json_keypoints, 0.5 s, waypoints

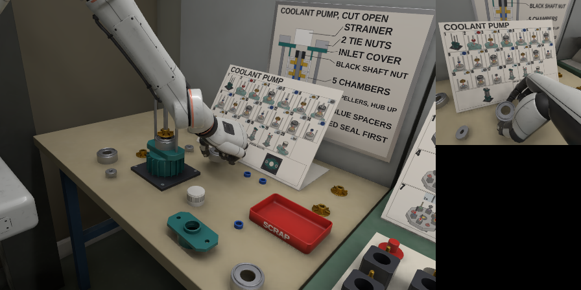R 689 -142 44, 30 50 -81, 86 -51 0, 32, tips 21 29 177, 22 104 178, 9 61 91, -14 58 81, -31 59 73. Base. Camera 46 -711 457, 68 61 -41, 69 -72 7
{"arm": {"points": [652.3, -202.2, 141.4, 666.3, -128.6, 44.1, 710.9, -155.4, 44.2], "thumb": [21.2, 29.1, 176.5], "index": [21.8, 103.7, 177.8], "middle": [9.2, 61.4, 90.9], "ring": [-14.3, 58.5, 80.9], "little": [-30.6, 58.7, 73.5]}, "base": [0.0, 0.0, 0.000]}

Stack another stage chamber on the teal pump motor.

{"arm": {"points": [654.9, -203.1, 217.9, 670.6, -132.0, 120.6, 704.5, -149.9, 120.5], "thumb": [22.6, 45.0, 173.6], "index": [23.3, 89.2, 174.9], "middle": [9.2, 63.9, 89.0], "ring": [-14.6, 60.9, 79.6], "little": [-30.1, 58.9, 72.8]}, "base": [0.0, 0.1, 0.000]}
